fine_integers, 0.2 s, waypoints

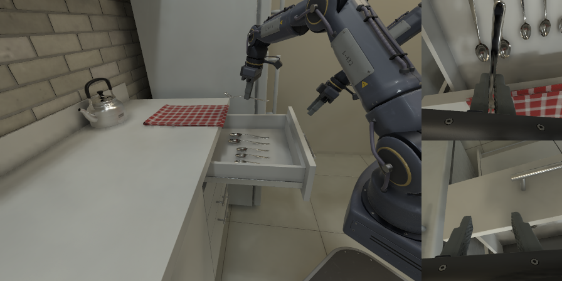R 493 -169 126, 44 37 -82, -57 82 6, 51. L 636 70 218, 18 11 -98, -48 88 1, 7. Camera 21 639 477, 75 -45 -48, -55 -83 -8
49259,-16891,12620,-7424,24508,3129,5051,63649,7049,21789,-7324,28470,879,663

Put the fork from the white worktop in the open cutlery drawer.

49869,-16925,9182,-7988,23738,3293,5051,64544,1910,20805,-9386,27913,1034,41
